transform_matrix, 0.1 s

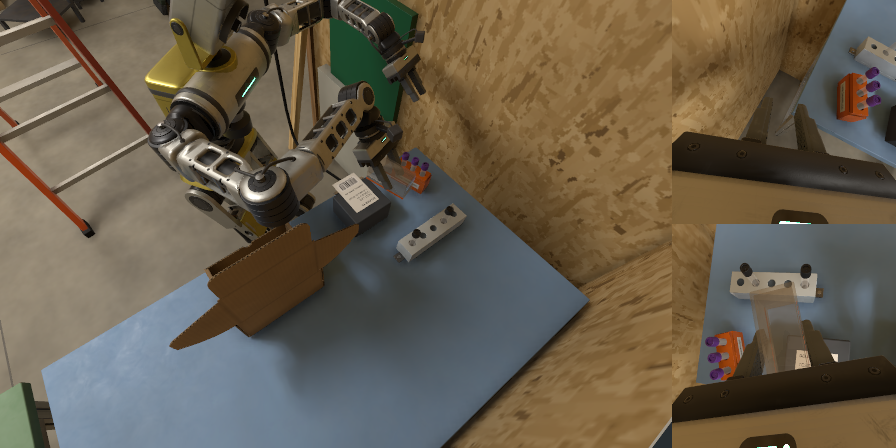R 511 -84 1028, 54 -19 -82, -34 -94 0, 44. L 512 266 1006, 69 -24 -68, -34 -94 0, 29. Base. Camera 533 -597 1656, -16 48 -86, 95 30 -1
right matrix: 0.769 -0.339 0.543 0.511 -0.278 -0.941 -0.194 -0.084 0.576 -0.002 -0.817 1.028; gripper: 0.044
left matrix: 0.641 -0.336 0.690 0.512 -0.232 -0.942 -0.243 0.266 0.732 -0.004 -0.682 1.006; gripper: 0.029
base: 0.000 0.000 0.000

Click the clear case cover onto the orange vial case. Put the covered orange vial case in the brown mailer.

right matrix: 0.772 -0.334 0.540 0.513 -0.276 -0.943 -0.188 -0.083 0.572 -0.004 -0.820 1.014; gripper: 0.034
left matrix: 0.642 -0.335 0.689 0.512 -0.232 -0.942 -0.242 0.266 0.730 -0.005 -0.683 1.007
